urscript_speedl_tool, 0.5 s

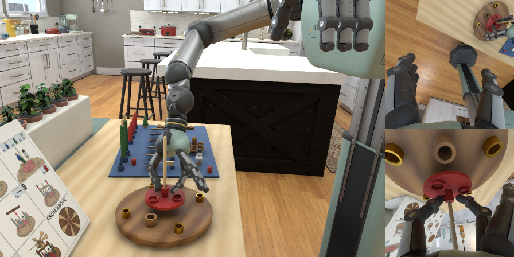R -54 406 692, -11 82 -56, 95 -8 -31, 24, tips 0 -21 144, 23 99 132, 0 20 146, -23 99 132. L 154 14 437, 0 100 0, -27 0 96, 126, tips 0 76 145, 23 -74 147, 0 -74 147, -23 -74 147. Base. Camera 493, 1 34 94, 100 -3 0

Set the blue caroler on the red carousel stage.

speedl(in_tool([0.008, -0.002, -0.069, 0.01, 0.01, -0.01]), a=5) # right
rq_move(199) # right
set_thumb([0.000, -0.004, 0.000]) # right
set_index([0.000, 0.005, -0.005]) # right
set_middle([0.000, 0.002, 0.000]) # right
set_ring([0.000, 0.005, -0.005]) # right
speedl(in_tool([0.000, -0.001, 0.000, 0.00, 0.00, 0.00]), a=5) # left
rq_move(0) # left
set_thumb([0.000, 0.000, 0.000]) # left
set_index([0.000, 0.000, 0.000]) # left
set_middle([0.000, 0.000, 0.000]) # left
set_ring([0.000, 0.000, 0.000]) # left
set_base([0.000, 0.000, 0.000])
